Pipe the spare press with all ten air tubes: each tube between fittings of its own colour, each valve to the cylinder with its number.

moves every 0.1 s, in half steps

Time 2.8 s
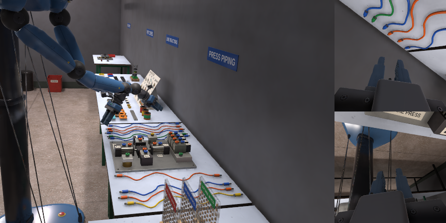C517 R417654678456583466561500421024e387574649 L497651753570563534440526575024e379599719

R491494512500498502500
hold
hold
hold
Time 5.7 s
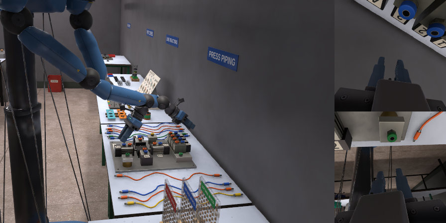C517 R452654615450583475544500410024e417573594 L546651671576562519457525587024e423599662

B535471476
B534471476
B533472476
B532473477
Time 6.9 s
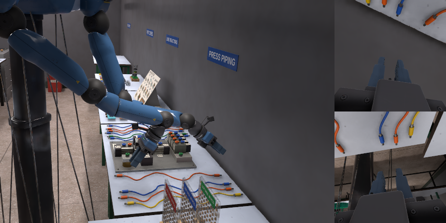C517 R471654553446583485527500404024e433573540 L575651592578562505474525593024e452599605

B511491492
B508494494
B505497497
hold
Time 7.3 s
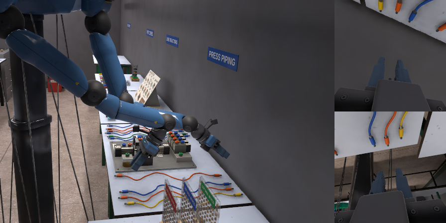C517 R473654547446583486525500403024e434573534 L577651583578562504476525594024e454599600

hold
hold
hold
hold
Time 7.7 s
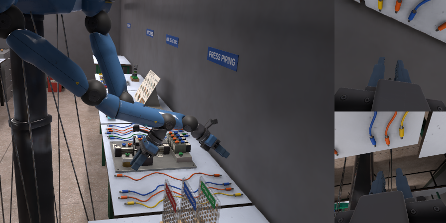C517 R473654548446583486525500403024e435573534 L577651584578562503476526594024e454599600

hold
R500502498 L500502498
R500510500e500510500 L500510500e500510500
R500524502e498526500 L500524502e500526500
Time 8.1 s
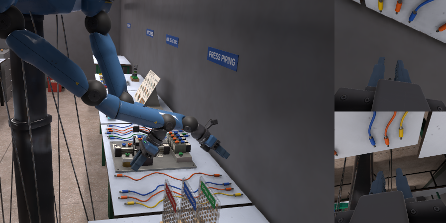C517 R473655547446583486525500403024e435574534 L577652584578562503476525594024e454600600

R500538502e500536500 L500538502e500538500
R500548500e508532502 L500548500e502542500
R500550500e510528502 L500548500e502540500
R500542500e504534502 L500542498e500540500
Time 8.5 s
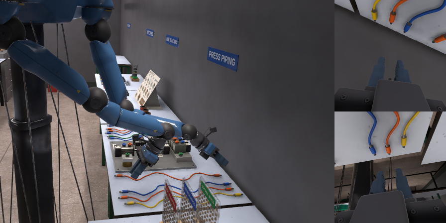C517 R473665547446583486525500403024e436581535 L577662584578562503476525594024e455608600

R502540500e502536500 L500540500e500540500
R500538500e498542500 L498536500e500540500
R500536500e498544500 L498536500e500540500
R500540500e500540500 L500540500e500540500
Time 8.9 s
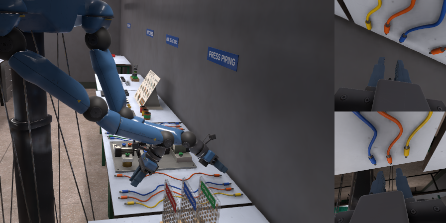C517 R473674547446583486525500403024e436590535 L577671584578562503476525594024e455617600

R500540500e500542500 L500540500e500542500
R500532500e490552498 L500530500e498542500
R500518500e488546495 L500518500e496532500
Re494520498 L500504500
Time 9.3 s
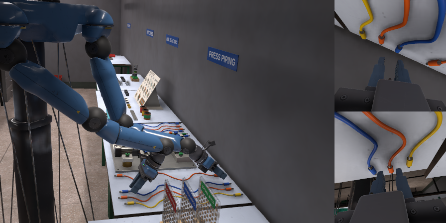C517 R473681547446583486525500403024e435600534 L577678584578562503476525594024e454626600

hold
hold
hold
hold
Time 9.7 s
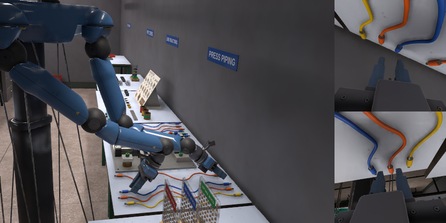C517 R473681547446583486525500403024e435600534 L577677584578562503476525594024e454626600

R486510497500500502500
R472522493500500504500
R468526491498502504500
R470524491498502504500
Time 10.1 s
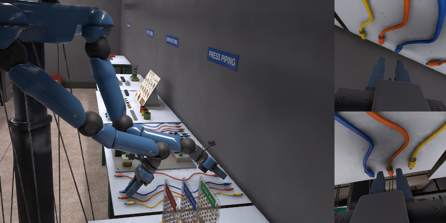C517 R467685546443581486524500403024e432603533 L577677584578562503476525594024e454626600

R478520495
R486514497
R492508498
R494506498
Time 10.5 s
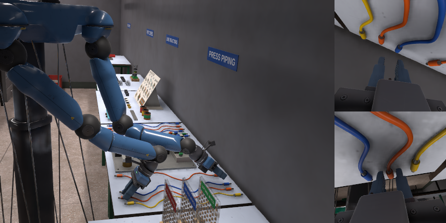C517 R465688545443581486524500403024e429606533 L577677584578562503476525594024e454626600

hold
R498502500
hold
hold
R500500500500500500476
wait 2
